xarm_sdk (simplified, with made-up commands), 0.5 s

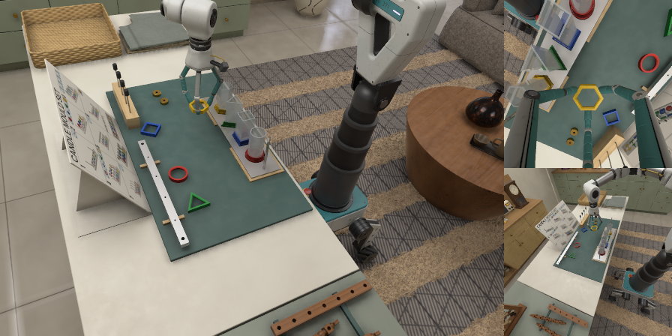R 544 -170 909, 1 1 -100, 100 3 1, 49, tips 0 -30 199, 26 15 199, -28 16 199. Base. Camera 893 729 1664, -37 -58 -73, -89 44 10
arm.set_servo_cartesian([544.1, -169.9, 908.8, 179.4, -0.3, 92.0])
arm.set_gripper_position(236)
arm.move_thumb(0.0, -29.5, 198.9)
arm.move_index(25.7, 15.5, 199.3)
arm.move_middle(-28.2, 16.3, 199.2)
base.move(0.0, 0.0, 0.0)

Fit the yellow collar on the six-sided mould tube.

arm.set_servo_cartesian([433.6, -239.2, 929.3, 179.9, -0.1, 90.3])
arm.set_gripper_position(166)
arm.move_thumb(0.0, -13.7, 195.0)
arm.move_index(4.8, 2.8, 193.0)
arm.move_middle(-6.3, 3.4, 193.1)
base.move(-0.1, 0.1, 0.0)
